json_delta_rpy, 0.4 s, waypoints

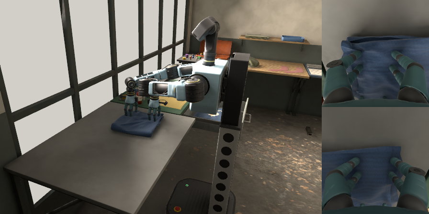R 581 -118 765, 0 -2 -100, 2 -100 2, 66, tips 19 -42 131, 19 40 131, -19 38 131, -19 -42 131. L 404 -117 765, 0 -1 -100, -4 100 -1, 64, tips 19 42 131, 19 -38 131, -19 -37 131, -19 42 131. Base. Camera -151 1304 1512, 31 -86 -40, -94 -35 3

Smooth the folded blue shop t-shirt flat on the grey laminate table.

{"right": {"position": {"x": 0.5, "y": -6.8, "z": -1.3}, "rotation": {"roll": -0.1, "pitch": 0.0, "yaw": 0.0}, "grip": 0.72, "thumb": {"thumb_x": -1.0, "thumb_y": -6.9, "thumb_z": 0.0}, "index": {"index_x": 0.0, "index_y": 8.0, "index_z": 0.0}, "middle": {"middle_x": 0.0, "middle_y": 6.4, "middle_z": 0.6}, "ring": {"ring_x": 0.0, "ring_y": -7.8, "ring_z": 0.6}}, "left": {"position": {"x": 0.5, "y": -6.3, "z": -2.0}, "rotation": {"roll": -0.2, "pitch": 0.0, "yaw": 0.1}, "grip": 0.69, "thumb": {"thumb_x": 0.0, "thumb_y": 6.0, "thumb_z": -0.7}, "index": {"index_x": 0.0, "index_y": -8.8, "index_z": 0.0}, "middle": {"middle_x": 0.0, "middle_y": -7.4, "middle_z": 0.0}, "ring": {"ring_x": 0.0, "ring_y": 8.9, "ring_z": -1.1}}, "base": {"forward": 0.0, "left": 0.1, "turn_left": 0.0}}
